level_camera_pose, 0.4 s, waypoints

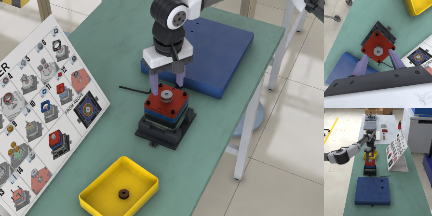R 19 873 888, 0 100 -1, -89 -1 -46, 60. Camera 1024, 0 73 68, 100 -1 0
R505718472500600499411499454060

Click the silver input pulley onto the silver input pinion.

R516699470499600499411499454060
